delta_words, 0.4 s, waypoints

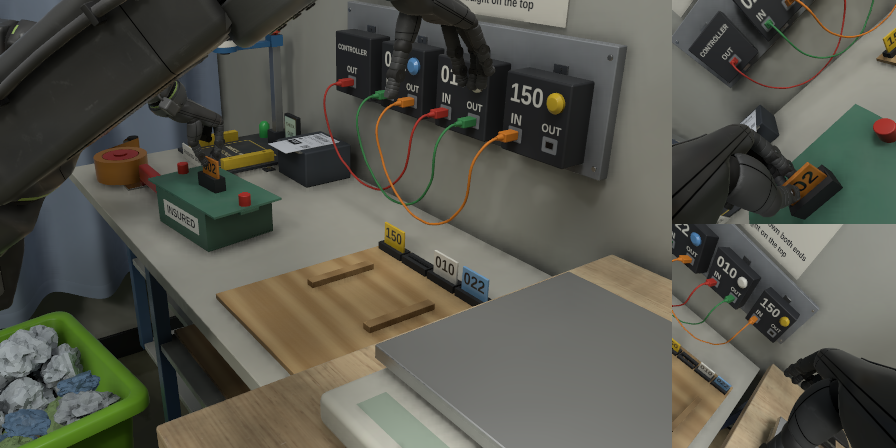R 99 167 744, 0 100 0, 86 0 52, 81, tips 13 -10 103, 18 89 104, 3 90 105, -11 90 102, -24 88 86. L -222 386 1152, 2 100 6, -77 6 -64, 0, tips 12 -32 104, 19 -45 106, 5 -45 105, -9 -36 47, -18 -35 43. Base. Camera 512, 0 40 91, 100 1 0

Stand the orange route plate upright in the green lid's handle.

R right 0 tipaway 0 L down 2 tipaway 0 open 7t500503500i499496500m500497500r500500500l501501501 B500500500
